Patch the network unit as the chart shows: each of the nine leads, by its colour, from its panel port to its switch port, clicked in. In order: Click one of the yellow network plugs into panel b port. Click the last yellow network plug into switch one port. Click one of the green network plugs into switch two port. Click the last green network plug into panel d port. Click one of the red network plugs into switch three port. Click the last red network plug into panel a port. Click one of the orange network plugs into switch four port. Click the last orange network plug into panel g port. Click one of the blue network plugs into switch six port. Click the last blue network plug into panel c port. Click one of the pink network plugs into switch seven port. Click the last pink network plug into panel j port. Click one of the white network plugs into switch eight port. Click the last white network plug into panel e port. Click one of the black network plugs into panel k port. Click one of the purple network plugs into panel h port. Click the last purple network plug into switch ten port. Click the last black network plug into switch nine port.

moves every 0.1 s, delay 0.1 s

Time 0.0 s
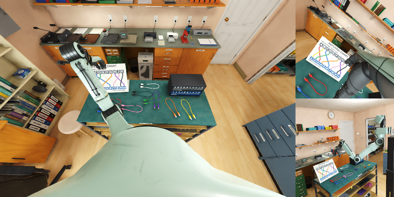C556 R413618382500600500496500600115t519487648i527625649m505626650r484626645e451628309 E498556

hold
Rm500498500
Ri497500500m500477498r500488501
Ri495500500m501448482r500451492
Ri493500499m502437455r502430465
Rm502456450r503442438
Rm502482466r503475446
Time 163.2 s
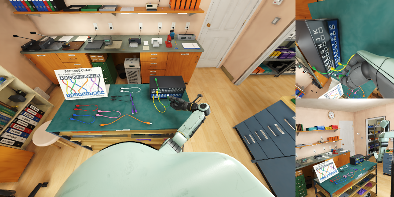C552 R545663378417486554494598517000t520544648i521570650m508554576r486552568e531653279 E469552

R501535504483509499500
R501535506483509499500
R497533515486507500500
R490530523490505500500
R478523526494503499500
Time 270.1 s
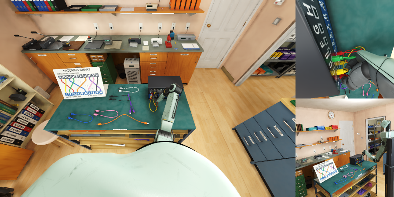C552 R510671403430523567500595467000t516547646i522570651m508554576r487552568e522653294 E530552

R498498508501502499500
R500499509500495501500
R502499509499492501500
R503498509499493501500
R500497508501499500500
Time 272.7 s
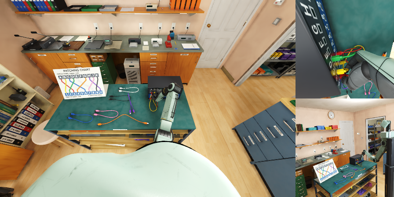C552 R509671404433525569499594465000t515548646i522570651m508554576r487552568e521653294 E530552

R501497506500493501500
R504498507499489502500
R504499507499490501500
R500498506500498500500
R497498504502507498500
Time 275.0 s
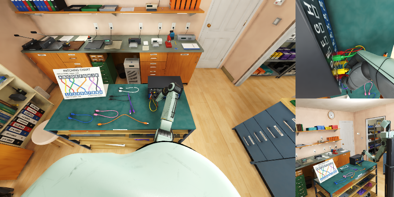C552 R510671404431524568500594467000t516547646i522570651m508554576r487552568e522652294 E530552

R499500496508500500500
hold
R500498498
hold
R500498498
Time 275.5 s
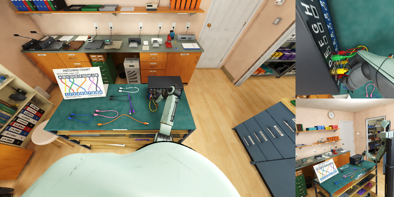C552 R510671403431518570500597475000t518546647i522570651m508554575r487552568e520655289 E530552

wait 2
Rt505525490i505466485m500500501
Rt503512496i502481492m500498504r500498505
Rt502496501i499499498m500498511r500497509
R500499498t502491501i499506499m500499507r500500508
Rt502490501i499506499m500500504r500499507
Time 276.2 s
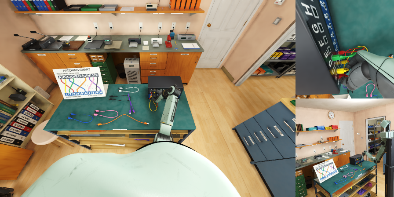C552 R509671403431518570500597475000t518544648i521572650m508552583r487549575e520655289 E530552

Ri500505500m500500503
Rt500498501i500503500
Ri500500501m500500503
Rt500501500i500499500m499500503
hold
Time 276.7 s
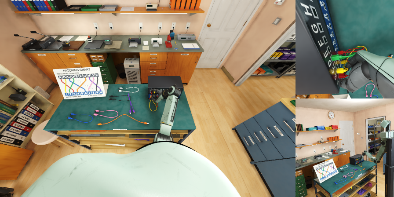C552 R510671402431518570500597475010t520536649i521577651m508552588r487548580e520655289 E530552

R502499497
R506498494
R511497490
R515496485
R516496483
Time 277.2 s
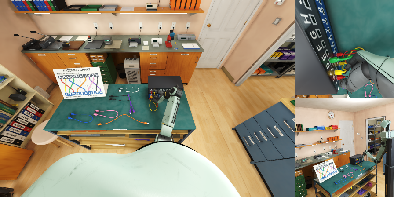C552 R513670399431518570500597475009t520536649i521576650m507552590r487548580e521656287 E530552

R516496484
R514496486
R511497489
R507499493
hold
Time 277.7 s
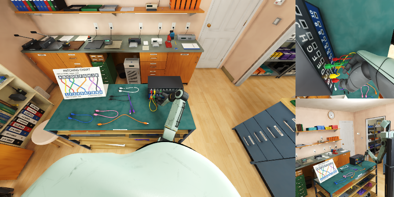C552 R520668391431518570500597475009t520536649i521576650m507552590r487548580e523657283 E530552

hold
hold
hold
R496492499502498499500
R491484498505496497500
R486480496506494496500
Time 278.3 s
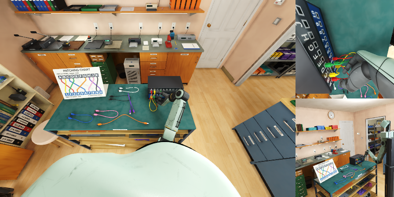C552 R520666391430517569502597477009t520536649i521576650m507552590r487548580e523657282 E530552

R482479494508493495500
R477479493510491493500
R473481492511489492500
R471487491511488492500
R470493490511488492500
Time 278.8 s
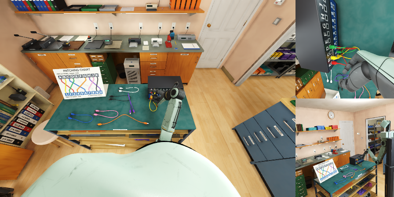C552 R507655387421516559517598496009t520536649i521576650m507552590r487548580e520659281 E530552

R469498489512488492500
R469502489512489492500
R468506489511489491500
R467508488511488491500
R467510488511488492500
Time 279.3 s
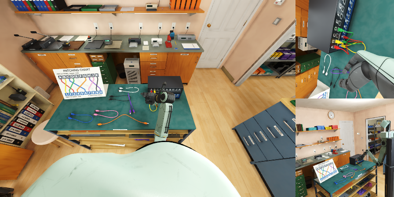C552 R489656380412519544532592523009t520536649i521576650m507552590r487548580e513662273 E530552

R468511487511488492500
R468512486512489492500
R468513486511489491500
R468513486511488491500
R467513486511488492500
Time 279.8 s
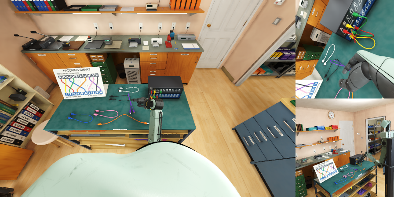C552 R471663372408527528538578549009t520536649i521576650m507552590r487548580e507665262 E530552

R468513486511489492500
R468512486511489491500
R468511486511489491500
R468511486511488492500
R469511486511488492500
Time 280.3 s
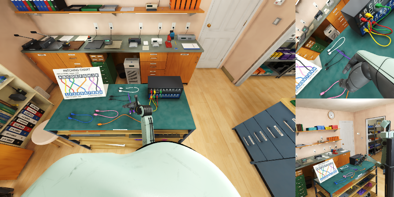C552 R452670364409538514536559573009t520536649i521576650m507552590r487548580e505667252 E530552

R469511486511489492500
R469511486511489492500
R469511485511488492500
R469511485512488492500
R469511485511488492500
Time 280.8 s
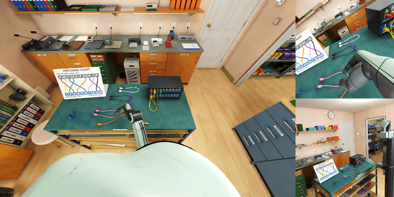C552 R435677355414551504525536590009t520536649i521576650m507552590r487548580e505667247 E530552

R469511485511488492500
R469511485511489492500
R470512485511489493500
R471511485511489493500
R475509487510490494500
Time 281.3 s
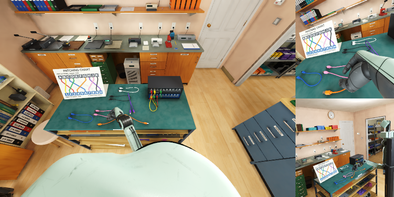C552 R418684347423564498507512599009t520536649i521576650m507552590r487548580e505667245 E530552

R479507489508492495500
R484505492506494496500
R489504494504495497500
R495502497
hold
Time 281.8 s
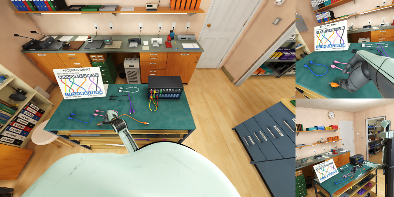C552 R409688341429571497495500600009t520536649i521576650m507552590r487548580e504667245 E530552

hold
hold
hold
R500501500
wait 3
R495504499500499500500t500496500i499503500
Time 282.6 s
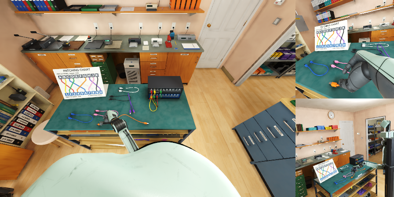C552 R409688342429571496495500600009t520536649i521576650m507552590r487548580e504667245 E530552

R490509497
R485513496500498500500i499503500
R482515495500497500500
R482517495500497500500
R485518497
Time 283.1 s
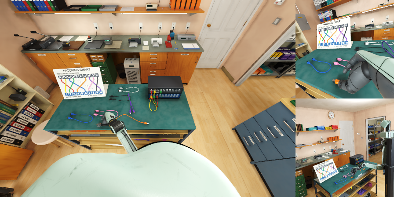C552 R403693340429571494492500600014t519533649i520579650m507552590r487548580e503667247 E530552

R490516498
R494513499
R497507499500500500500
hold
hold
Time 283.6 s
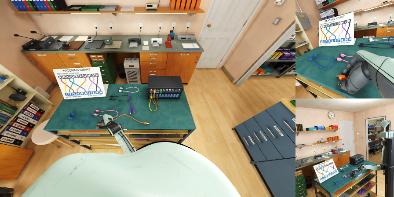C552 R397701339429571493490500600014t521533649i520579650m507552590r487548580e501667249 E530552

R500502500t498499500
Rt498502500i500498500
Rt498505500i500495500
hold
Rt498505500i500495500
Rt498505500i500495500
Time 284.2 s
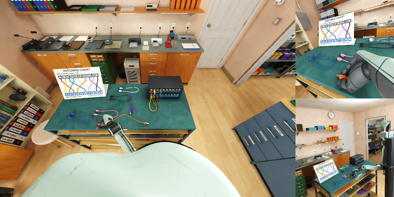C552 R397701339429571493490500600008t521536649i521575650m507552590r487548580e501667249 E530552

Rt498505500i501495500
Rt498506500i501494500
Rt498506499i501495500
Rt498504499i500498500
Rt498506498i501495498m500500499r500500499
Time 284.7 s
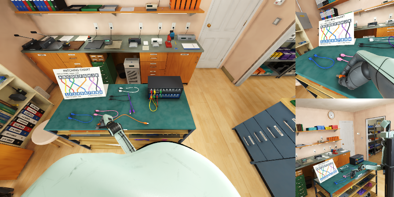C552 R397701339429571493490500600000t522541649i522569651m507552590r487548580e501667249 E530552

Rt498510496i501490496m501500497r500500497
Rt499514495i502487495m501500496r500500496
Rm500500496r500500496
Rm500500496r500500497
Rm500500496r500500497
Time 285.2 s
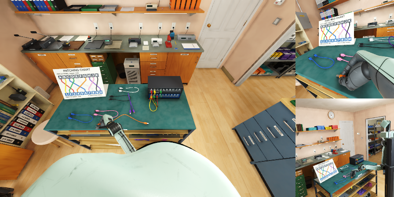C552 R397701339430571493490500600000t522542648i522568650m508552585r487549575e501667249 E530552

Rm500500496r500500497
Rm500500496r500501497
R501499500m500500496r500501497
R501488500
R501474500t499511497i502490497m500501497r500501497
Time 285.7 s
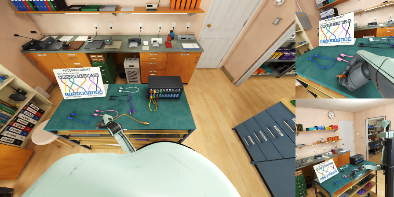C552 R398700339430571493490500600000t521542648i522568650m508552579r487550570e501667248 E530552

R503463501500501501500t500507498i501494498
R506456502500502502500t500505499i501495498m500501499r499502499
R508452504499502503500t501507499i501493498
R509450505499503504500t501508498i501491497
R508449506499503505500t501510497i501490497
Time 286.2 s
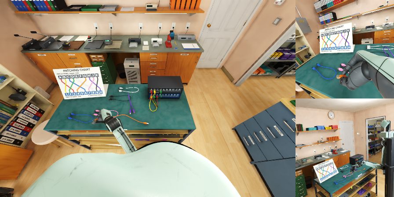C552 R400677340427568495494500600000t521542649i522569650m508554577r486552568e500667249 E530552

R507449506500503505500t501511496i502489496m500500499r500500499
R507448507500503505500t501512496i502488496
R507448507500503505500i502487495
R506449507500503505500i502487496
R506449507500503505500
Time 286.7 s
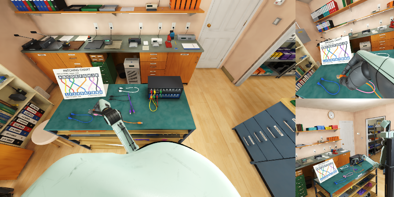C552 R404648344420561500500500600000t521542648i522568650m508554576r486552567e496666255 E530552

R506449507500503505500
R506449507500503506500
R507450507500503506500
R508450507500503505500
R508449507500503506500
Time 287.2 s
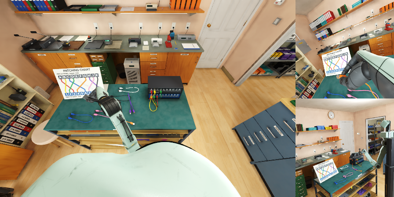C552 R408620348415552505507500600000t521543648i522568650m508554576r486552567e488662269 E530552

R509449506500503506500
R510450506501503506500t502512496
R510451506501503506500
R511451506500503507500
R513451506500504507500t502511497i502489496
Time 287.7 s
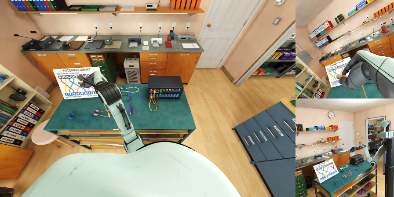C552 R413591351410541511513501599000t521542648i522568650m508554576r486552567e479653287 E530552

R515451507500504507500t502512496i502487495
R516451507500504508500
R517452507500504509500t502511497i502489496
R519454508500504509500t502513497i502488496
R521455510500503509500
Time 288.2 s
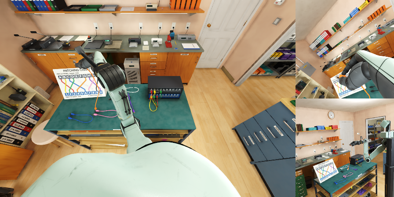C552 R422564355405527518520504598000t522542649i522568650m508554576r486552567e474639306 E530552

R522456512499504510500
R525457514499504510500
R526460516498503510500
R528463519497503511500
R530466522497503511500
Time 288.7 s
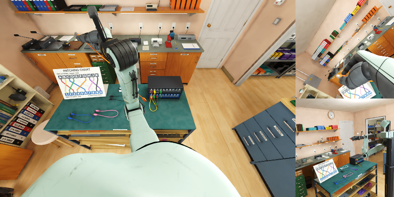C552 R435540363403509524525511596000t522543649i522568650m508554576r486552567e480622324 E530552

R532471527495502511500
R534476531494502511500
R535484534493501510500
R535491536492500509500
R535497537491500509500
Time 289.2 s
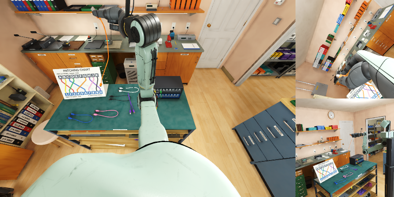C552 R453526380404494527524527593000t522543649i522568650m508554576r486552567e498612333 E530552

R535503538490501509500
R534508538490500508500
R534511538490500508500
R535513538490500508500
R534513537491500508500
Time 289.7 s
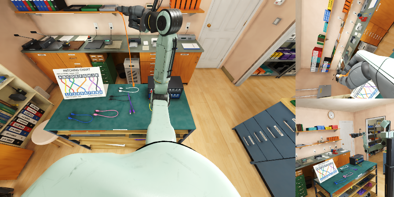C552 R472529402406484528518548586000t522543649i522568650m508554576r486552567e516610334 E530552

R534513536491501509500
R534513536490501509500
R534511537490501509500
R534509538491501510500
R534508538491501510500
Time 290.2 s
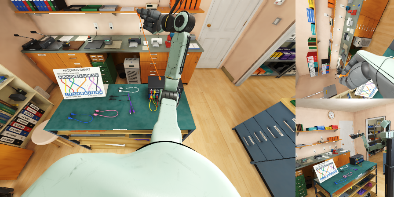C552 R492535423409473532507565576000t522543649i522568650m508554576r486552567e527607334 E530552

R534508537490501510500
R533506536490501510500
R532506535491502509500
R528506530491502508500
R523506525492502507500
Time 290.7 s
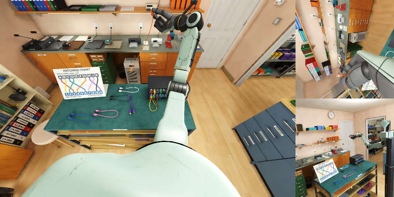C552 R510539443416462538494577563000t522543649i522568650m508554576r486552567e536595336 E530552

R517504519494501505500
R512503512496501503500
R506502506
R501500502499501500500t499511496i502488496
R499499500t498508498i501492498
